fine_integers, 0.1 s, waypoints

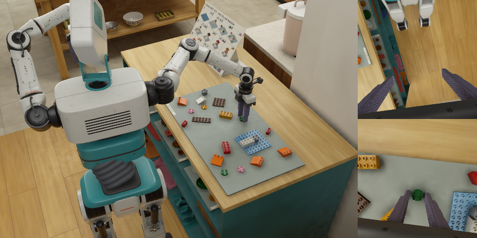R 158 -675 827, 0 0 -100, -100 -7 0, 39. L 440 -6 1171, 0 0 -100, 0 100 0, 128. Base. Camera -1179 69 2165, 71 -22 -67, -32 -95 -3
15752,-67461,82738,-22933,21447,-13,3882,43998,-625,117133,6,31414,-5,12800,0,0,0

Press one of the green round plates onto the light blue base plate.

15745,-67443,82772,-23037,21347,22,0,44008,-710,117134,8,31414,-4,12800,34,7,1
